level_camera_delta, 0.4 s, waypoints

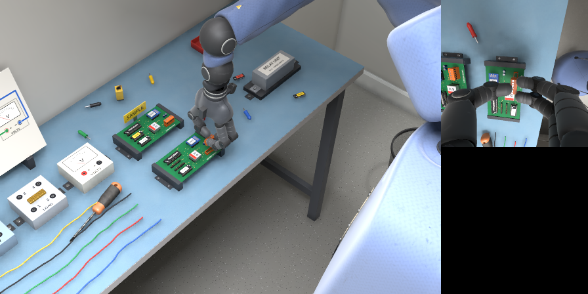R -15 1294 1223, -7 100 6, 74 9 -67, 6, tips 0 -16 159, 15 12 160, -15 12 160. Base. Camera 1373, 1 74 68, 100 -1 0

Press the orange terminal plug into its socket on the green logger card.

R500514501501500500494t500509495i500493497m500493497 B500500501
